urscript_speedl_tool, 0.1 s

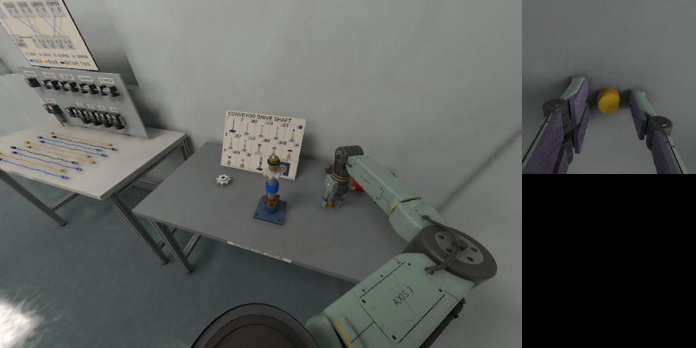R 301 584 498, 0 100 0, -98 0 -22, 40. Base. Camera 604, 0 65 76, 100 0 0

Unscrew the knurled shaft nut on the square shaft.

speedl(in_tool([0.000, 0.000, -0.059, 0.00, 0.00, 0.00]), a=5)
rq_move(170)
set_base([0.000, 0.000, 0.00])
